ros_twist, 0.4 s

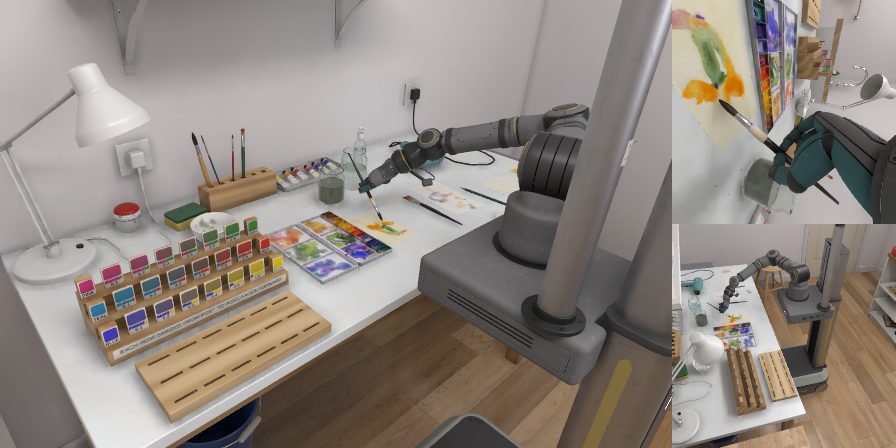R 572 -60 73, 71 0 -71, 1 100 0, 0, tips 15 29 91, 16 46 92, 5 37 54. Base. Camera -274 776 634, 66 -57 -49, -65 -76 2

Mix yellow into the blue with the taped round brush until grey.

twist: {linear: {x: -0.143, y: 0.010, z: -0.012}, angular: {x: 0.00, y: 0.00, z: 0.00}}
gripper: {position: 0.000}
thumb: {thumb_x: 0.000, thumb_y: 0.000, thumb_z: 0.000}
index: {index_x: 0.000, index_y: 0.000, index_z: 0.000}
middle: {middle_x: 0.000, middle_y: 0.000, middle_z: 0.000}
cmd_vel: {linear: {x: 0.000, y: 0.000}, angular: {z: 0.000}}
